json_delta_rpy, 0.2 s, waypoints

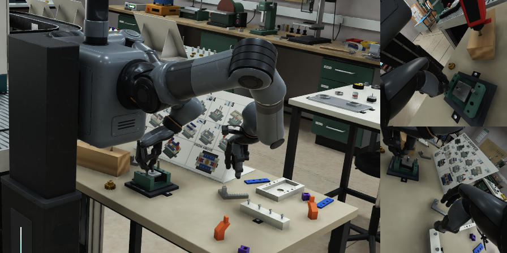R 383 -247 125, 1 0 -100, 57 82 0, 53, tips 17 12 124, 27 81 125, 6 81 125, -13 40 67. L 260 -9 86, -1 0 -100, 86 -50 -1, 0, tips 17 -40 123, 24 -54 125, 6 -53 125, -13 -41 58. Base. Camera -892 -1221 734, 71 64 -29, 69 -72 8

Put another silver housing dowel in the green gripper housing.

{"right": {"position": {"x": 0.2, "y": 1.0, "z": 0.2}, "thumb": {"thumb_x": 0.1, "thumb_y": -0.2, "thumb_z": 0.0}, "index": {"index_x": -0.1, "index_y": -0.7, "index_z": 0.0}, "middle": {"middle_x": 0.0, "middle_y": -0.8, "middle_z": 0.0}, "ring": {"ring_x": -0.2, "ring_y": 0.2, "ring_z": -0.8}}, "left": {"position": {"x": 0.7, "y": -0.6, "z": 1.0}, "rotation": {"roll": -0.2, "pitch": -0.3, "yaw": 0.3}, "thumb": {"thumb_x": 0.0, "thumb_y": -1.0, "thumb_z": -1.0}, "index": {"index_x": 0.0, "index_y": 0.5, "index_z": -1.0}, "middle": {"middle_x": 0.0, "middle_y": -0.5, "middle_z": -1.0}, "ring": {"ring_x": 0.1, "ring_y": 0.0, "ring_z": 2.0}}}
